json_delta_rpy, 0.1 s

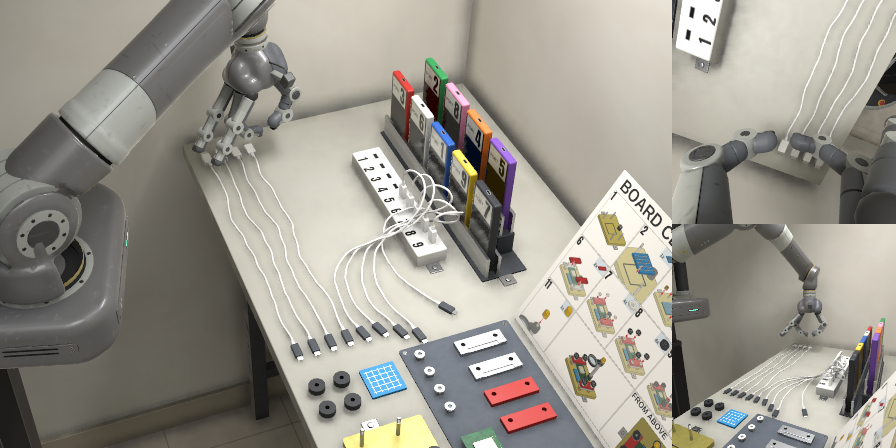R 374 530 85, 10 -8 -99, -82 -57 -3, 15, tips 0 -20 158, 30 125 157, 0 18 160, -30 125 157. Base. Camera 361 -1024 1251, 7 74 -67, 100 -9 1

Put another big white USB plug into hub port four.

{"arm": {"position": {"x": -6.0, "y": 7.6, "z": -4.5}, "rotation": {"roll": 1.9, "pitch": 2.4, "yaw": -3.2}}}
